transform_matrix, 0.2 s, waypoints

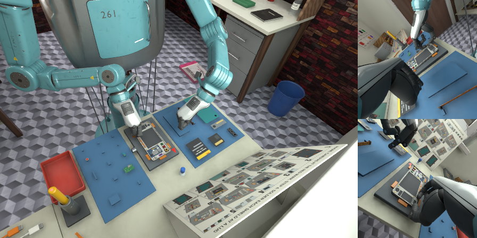R 344 -96 20, 0 0 -100, 100 -9 0, 8, tips 18 30 106, 18 62 108, 6 43 67. L 440 64 51, 0 0 -100, -9 100 0, 0, tips 21 -44 80, 17 -47 124, 6 -44 74. Base. Camera 761 -257 641, -47 42 -77, 58 81 9
right matrix: 0.086 0.996 -0.002 0.344 0.996 -0.086 0.000 -0.096 0.000 -0.002 -1.000 0.020; gripper: 0.008; thumb: 0.018 0.030 0.106; index: 0.018 0.062 0.108; middle: 0.006 0.043 0.067
left matrix: -0.996 -0.090 0.000 0.440 -0.090 0.996 -0.004 0.064 0.000 -0.004 -1.000 0.051; gripper: 0.000; thumb: 0.021 -0.044 0.080; index: 0.017 -0.047 0.124; middle: 0.006 -0.044 0.074
base: 0.000 0.000 0.000

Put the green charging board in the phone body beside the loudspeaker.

right matrix: 0.086 0.996 -0.002 0.345 0.996 -0.086 0.000 -0.097 0.000 -0.002 -1.000 0.023; gripper: 0.007; thumb: 0.018 0.031 0.106; index: 0.018 0.061 0.108; middle: 0.006 0.043 0.075
left index: 0.017 -0.047 0.125
